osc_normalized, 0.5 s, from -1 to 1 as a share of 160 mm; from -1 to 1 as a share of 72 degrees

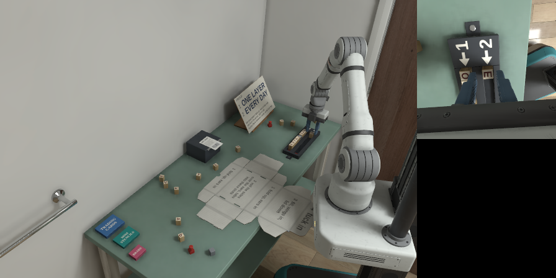R 168 -522 49, 0 1 -100, -91 42 0, 31. Base. Camera 365 1089 1123, 15 -79 -59, -98 -19 1

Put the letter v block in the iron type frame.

[0.614, 0.486, 0.097, 0.000, 0.002, 0.312, 0.44, 0.000, 0.000, 0.000]
